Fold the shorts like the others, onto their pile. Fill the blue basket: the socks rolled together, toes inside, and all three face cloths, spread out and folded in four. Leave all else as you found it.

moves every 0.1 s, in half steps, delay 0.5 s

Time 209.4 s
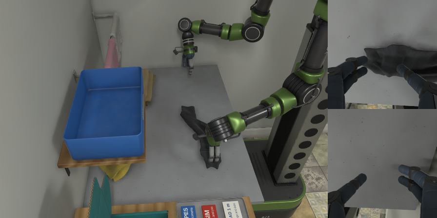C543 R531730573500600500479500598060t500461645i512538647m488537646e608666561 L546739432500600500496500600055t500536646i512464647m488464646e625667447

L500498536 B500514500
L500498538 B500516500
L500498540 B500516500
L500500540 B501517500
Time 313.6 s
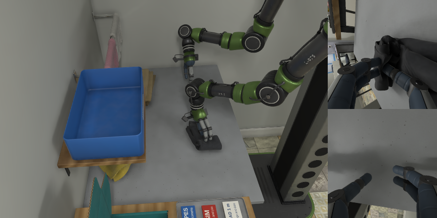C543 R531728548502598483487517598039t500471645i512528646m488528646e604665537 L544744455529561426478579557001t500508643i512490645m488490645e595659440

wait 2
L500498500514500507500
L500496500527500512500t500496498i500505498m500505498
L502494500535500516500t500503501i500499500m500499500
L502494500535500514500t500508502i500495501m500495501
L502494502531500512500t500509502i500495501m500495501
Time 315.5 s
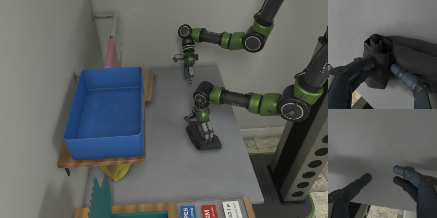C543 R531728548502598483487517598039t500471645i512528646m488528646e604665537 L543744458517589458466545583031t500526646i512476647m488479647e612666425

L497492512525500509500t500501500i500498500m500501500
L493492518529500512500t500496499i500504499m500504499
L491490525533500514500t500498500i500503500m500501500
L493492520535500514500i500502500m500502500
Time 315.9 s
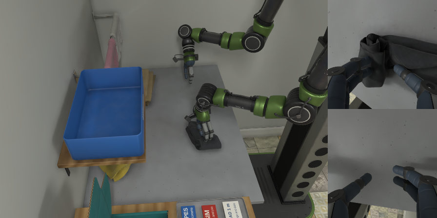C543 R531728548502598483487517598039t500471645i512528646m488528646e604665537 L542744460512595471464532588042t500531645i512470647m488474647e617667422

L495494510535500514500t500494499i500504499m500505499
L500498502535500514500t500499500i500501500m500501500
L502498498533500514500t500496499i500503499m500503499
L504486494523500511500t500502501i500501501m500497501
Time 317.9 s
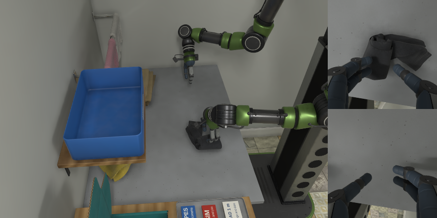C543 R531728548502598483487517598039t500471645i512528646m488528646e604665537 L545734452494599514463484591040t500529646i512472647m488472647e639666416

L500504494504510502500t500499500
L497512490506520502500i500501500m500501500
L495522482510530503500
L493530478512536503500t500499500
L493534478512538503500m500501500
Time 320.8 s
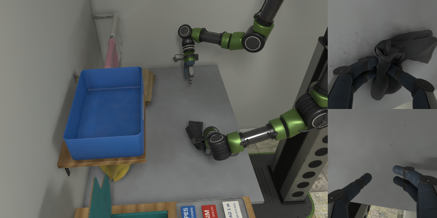C543 R531728548502598483487517598039t500471645i512528646m488528646e604665537 L544747448496590542492457590012t500515643i512486644m488486644e625667418

L502500502512500501500i500505498
Lt500491497i500506498m500505499
hold
hold
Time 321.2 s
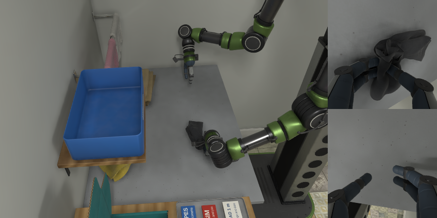C543 R531728548502598483487517598039t500471645i512528646m488528646e604665537 L544747448495584554492446584011t500515643i512487645m488487644e622667417

Lm500506499
hold
hold
Li500507499
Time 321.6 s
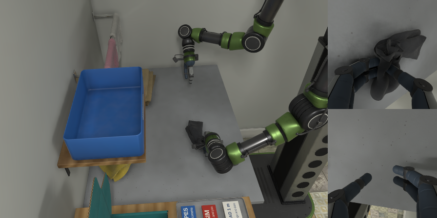C543 R531728548502598483487517598039t500471645i512528646m488528646e604665537 L544747449494581558493441581010t500514644i512487645m488488645e620667417

Lt500491497
Li500507498m500506498
hold
Lt500490497
Li500507498
hold
Lt500490496m500507498
Li500508497
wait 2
L502500496500502500500
L501500488500506500500
L501498476500512500500
L498498464500516500500t500489496
L497498452500522500500
L495498446500524500500
L495498446498524500500m500507497
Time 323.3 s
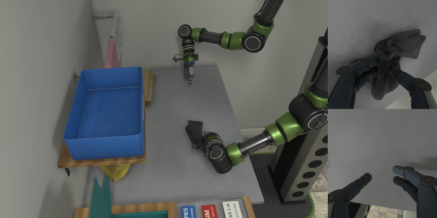C543 R531728548502598483487517598039t500471645i512528646m488528646e604665537 L544747448495581559493441581009t500514644i512488646m488488646e620667416

L497498452498524500500
L498500460498520500500
L498498472496514500500
L501492484484504501500
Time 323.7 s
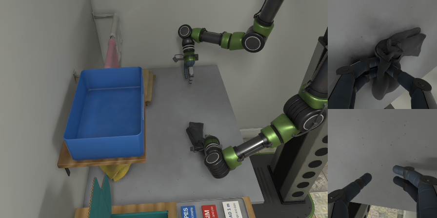C543 R531728548502598483487517598039t500471645i512528646m488528646e604665537 L543747442501581559502441581009t500514644i512488646m488488646e613666414

L502480496470494502500
L504474506458488504500
L505468510454486505500
L503468514452486505500
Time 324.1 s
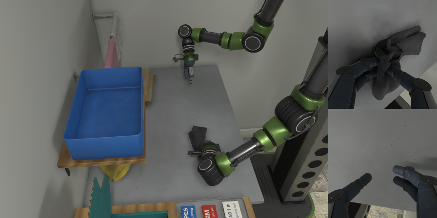C543 R530728548502598483487517598039t500471645i512528646m488528646e604665537 L543747435507581558511441580008t500514644i512488646m488489646e606665411

L501470514452486505500
L501472518452484503500
L501476518452484503500
L501478520452484503500i500509497
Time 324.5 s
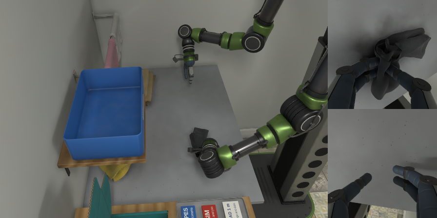C543 R531728548502598483487517598039t500471645i512528646m488528646e604665537 L543744434504591542508458590008t500513644i512488646m488488646e616667415

L501480522452486501500m500508497
L499482524452486499500
L499486524452486499500
L497490526454484497500
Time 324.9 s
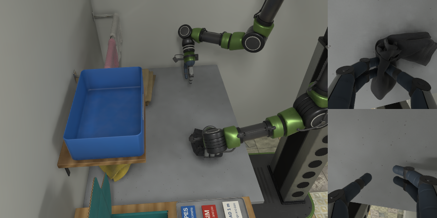C543 R530728548502598483487517598039t500471645i512528646m488528646e604665537 L543740436501599516501484599008t500513644i512488646m488488646e626667418

L497494526454484497500
L498496528454484495500
L498500528452486495500
L498502528452486493500
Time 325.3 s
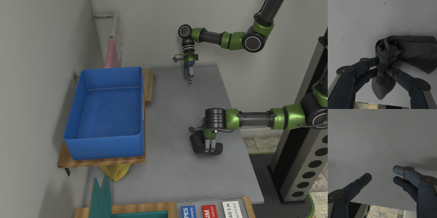C543 R531728548502598483487517598039t500471645i512528646m488528646e604665537 L543737439501599488493512599007t500512644i512488646m488488646e628667417

L496506528451486491500
L496508528453484491500
L496512526453486489500
L496514526453486489500
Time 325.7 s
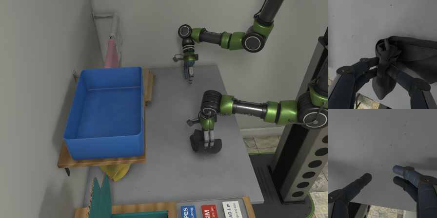C543 R530728548502598483487517598039t500471645i512528646m488528646e604665537 L542736443506593463486538592007t500512644i512487646m488488646e622667419

L495518524455486489500
L497518522465484490500
L497520520478484493500
L499520518490486497500
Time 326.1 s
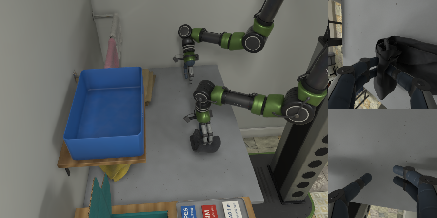C543 R530728548502598483487517598039t500471645i512528646m488528646e604665537 L542738447514579440481561577007t500512644i512487646m488488646e611666426

L499522514496486498500
L499524512500486500500
L499524510500486500500
hold
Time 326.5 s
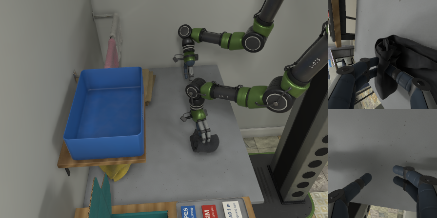C543 R530728548502598483487517598039t500471645i512528646m488528646e604665537 L541740450525563427480577560007t500512644i512487646m488488646e598661436

L500508504
hold
hold
hold
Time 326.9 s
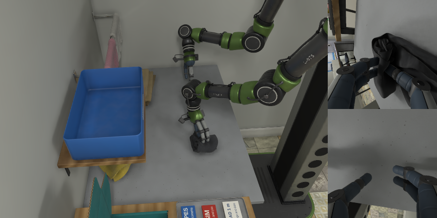C543 R531728548502598483487517598039t500471645i512528646m488528646e604665537 L541744453531561427476579557007t500512644i512487646m488488646e592658440

L502500498
L502500498506500504500t500493498i500508497m500507498
L502498500519502509500t500495498i500507497m500505498
L502496500529504512500i500506498
L502494500533506514500t500498499i500504499m500503499
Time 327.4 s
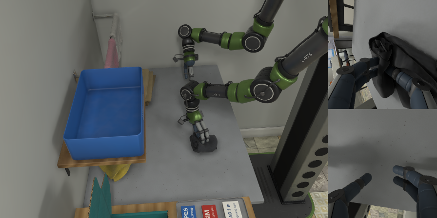C543 R531728548502598483487517598039t500471645i512528646m488528646e604665537 L540745454532561428475579556007t500512644i512487646m488488646e591657441

L502492500533506514500t500503501i500499500m500498500
L502492502531506512500t500505501i500497500m500496500
L500494502529504512500t500506501i500496500m500495500
L500496504525504511500t500505501i500497500m500496501
L500496502523504509500i500496500m500495501
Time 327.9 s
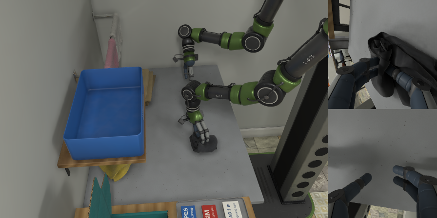C543 R530728548502598483487517598039t500471645i512528646m488528646e604665537 L540745454529569434472572564008t500512644i512487646m488488646e598661435

L500496502521504509500m500498500
L500494504518502507500t500502500i500497500m500498500
L498494504518502507500
L498494504518502507500t500504500i500496499m500497500
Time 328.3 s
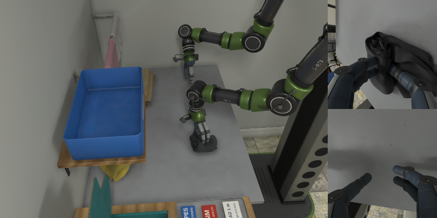C543 R531728548502598483487517598039t500471645i512528646m488528646e604665537 L540744455521581446470558575018t500518645i512483647m488483646e606664429

L498494506523502509500
L499492510527500510500t500505500i500495499m500495500
L497492510527500510500
L497492510527500510500t500505500i500494500m500495500
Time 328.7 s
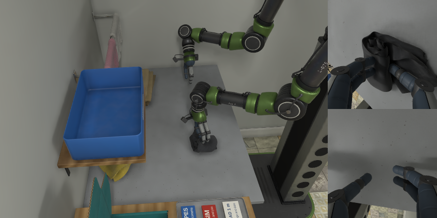C543 R531728548502598483487517598039t500471645i512528646m488528646e604665537 L540744456517588455469548582024t500520646i512478647m488480647e610665426

L497494512525500509500
L497492514525500509500i500498500
L493492520531500510500
L493490522535500512500t500499500i500499501m500501500
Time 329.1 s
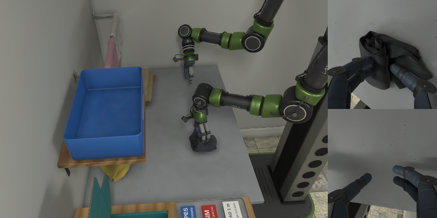C543 R530728548502598483487517598039t500471645i512528646m488528646e604665537 L539743457512593466467536587033t500525646i512473646m488476647e614666423

L495492516537500514500t500495499i500502500m500504499
L498496508535500514500t500499500i500501501m500501500
L500498502535500514500i500505500
L502496498529500512500i500505500
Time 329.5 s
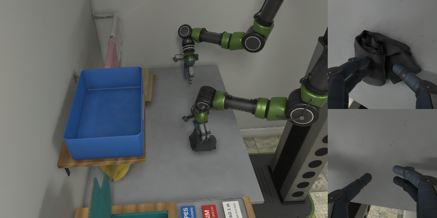C543 R531728548502598483487517598039t500471645i512528646m488528646e604665537 L538742460508598480466522591041t500529646i512469646m488472647e618667421

L504484492521500509500t500501500i500505500
L505470488i500504500
L507460484i500503500
L509462479t500501500m500499500
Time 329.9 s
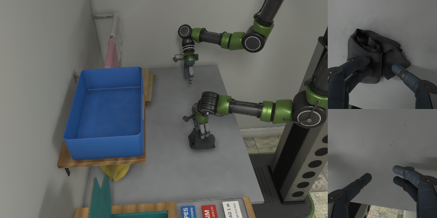C543 R531728548502598483487517598039t500471645i512528646m488528646e604665537 L537741463500600499465501594038t500527646i512469647m488474647e623667418

L512472471i500499500
L516484465502500500500t500501500i500497500m500498500
L516492461t500501500m500499500
L518496459504500502500t500502500i500497500m500498500
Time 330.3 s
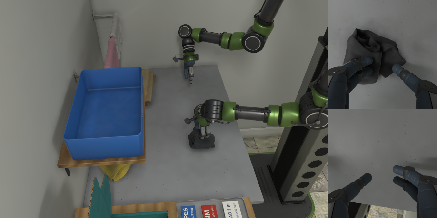C543 R531728548502598483487517598039t500471645i512528646m488528646e604665537 L537738462496599510465489593037t500528646i512474647m488473647e627667417

L518496459
L516496459504500502500i500498500
L516496459t500501500
L514496465
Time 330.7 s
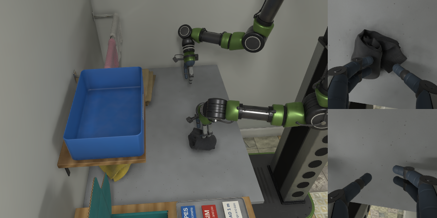C543 R531728548502598483487517598039t500471645i512528646m488528646e604665537 L539734458496599511465488593039t500529646i512473647m488472647e631667416

L511498475
hold
hold
hold
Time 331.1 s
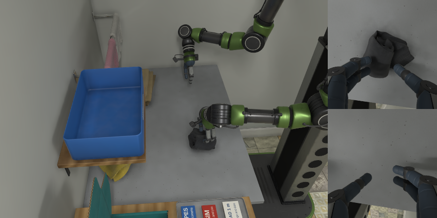C543 R531728548502598483487517598039t500471645i512528646m488528646e604665537 L541734451495599513466486593042t500530646i512471647m488471647e635667416

hold
L500504496506510502500t500499500i500501500
L496510492510522503500m500501500
L489522489516532503500
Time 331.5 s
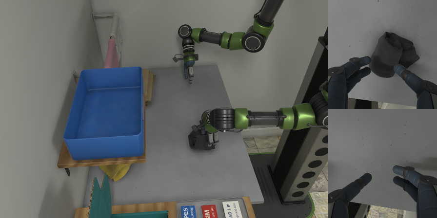C543 R531728548502598483487517598039t500471645i512528646m488528646e604665537 L542733448495599514466485593043t500531646i512470647m488471647e636666417

L487530485518540503500t500499500
L485536485518540503500t500499500i500501500m500501500
L489536487516536503500
L493534490512524503500i500501500
L498532496
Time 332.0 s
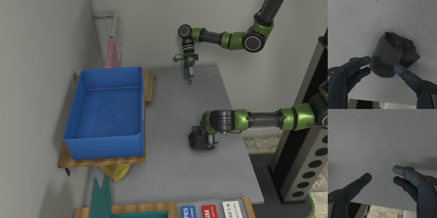C543 R531728548502598483487517598039t500471645i512528646m488528646e604665537 L542734447495598517472482594042t500530646i512471647m488471647e634667417

L502530498
L502528500
L502524500
L502518500t500499500i500501500m500501500
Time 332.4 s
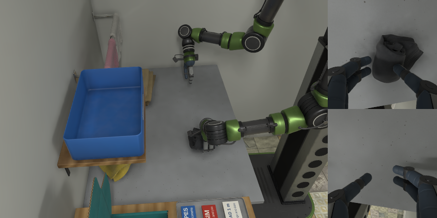C543 R530728548502598483487517598039t500471645i512528646m488528646e604665537 L540740445498596527493473596041t500529646i512472647m488472647e624667418

L502512500502500500500t500496499i500503499m500504499
L502508502506500500500t500496500i500504500m500504500
L502506502508500500500t500497499i500502499m500502499
L504504502508500500500t500493499i500505499m500504499
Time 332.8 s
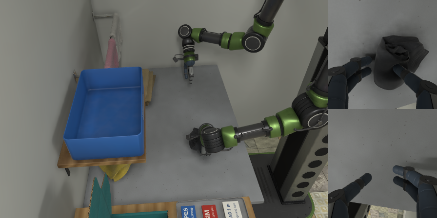C543 R531728548502598483487517598039t500471645i512528646m488528646e604665537 L540745445498596529496471595040t500529646i512472647m488472647e622667417

L504504502510500499500t500499500i500501500m500501500
L502504504510500499500t500495499i500503499m500504499
L502504504512500501500t500490498i500506499m500507499
L502504504514500501500t500488497i500509498m500509498
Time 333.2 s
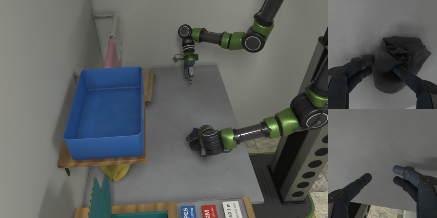C543 R531728548502598483487517598039t500471645i512528646m488528646e604665537 L539746445498595532496468595036t500528645i512475646m488475647e621667417

L504504502514500501500t500489497m500508498
L504504502516500499500t500490497i500507498m500507498
L502504502518500499500t500491498i500506499
L502504502520500501500m500505499
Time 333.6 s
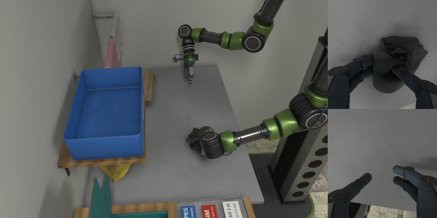C543 R531728548502598483487517598039t500471645i512528646m488528646e604665537 L539747446498593537496463593031t500525645i512477646m488478646e620667417

L502504502522500501500t500492498i500505499
L502504502526500501500t500492498m500505499
L502504502528500500500t500492498i500505499
L502504502530500502500t500492498
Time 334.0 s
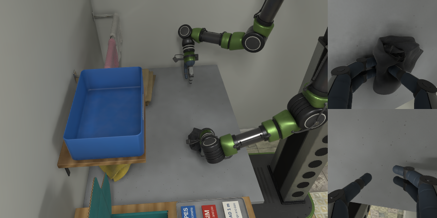C543 R531728548502598483487517598039t500471645i512528646m488528646e604665537 L539747447498589545496455589017t500519643i512484644m488485644e618667416

L502504502522500501500i500505499m500505499
Lt500492498i500505499
hold
Lt500492497i500505499m500505499
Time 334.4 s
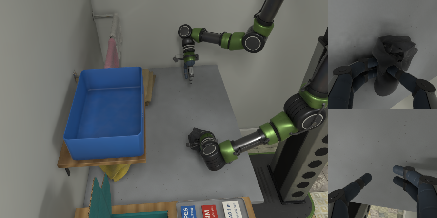C543 R531728548502598483487517598039t500471645i512528646m488528646e604665537 L539747447497583556497444583013t500517643i512486644m488487644e613666415

Lt500491497
hold
L502502500i500506498m500506498
hold
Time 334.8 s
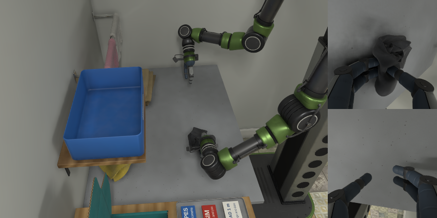C543 R530728548502598483487517598039t500471645i512528646m488528646e604665537 L539747448497575566497434575011t500516643i512487644m488488644e609666414

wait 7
L502492504484500499500
L502480506468498498500
L503472510456498499500
L503468512450498499500
L501466514450496499500
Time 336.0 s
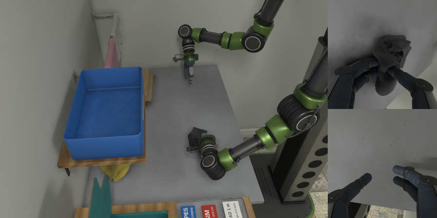C543 R531728548502598483487517598039t500471645i512528646m488528646e604665537 L539747448497575566497434575010t500515644i512488645m488488645e609666414

L501466514450496499500t500492497
L499468516450496499500
L499472518450496497500
L499474520450496497500m500506498
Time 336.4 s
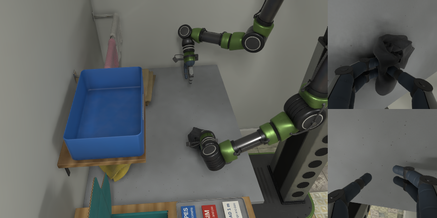C543 R531728548502598483487517598039t500471645i512528646m488528646e604665537 L540744448498587550496450587009t500514643i512488645m488488645e618667417

L501478522450496497500
L499482526452498497500
L499484526452498497500i500506498
L500488528452498497500
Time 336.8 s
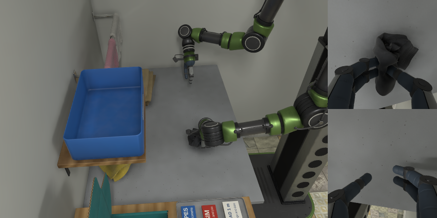C543 R531728548502598483487517598039t500471645i512528646m488528646e604665537 L539740450498597523494477597008t500513643i512488645m488489645e625667418

L500490528450496497500
L500496530450496497500i500506498
L498498530450496495500
L498502530450498495500t500493498
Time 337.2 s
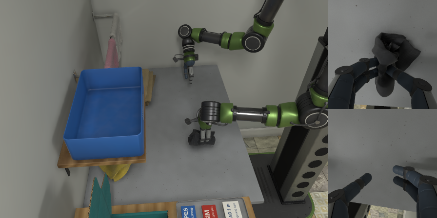C543 R531728548502598483487517598039t500471645i512528646m488528646e604665537 L539737454501600495492505600007t500513643i512488645m488489645e623667418

L498504530450498495500i500506498
L500510530450498495500m500506498
L500512530450498495500i500507498m500507498
L500516528452498495500t500493497
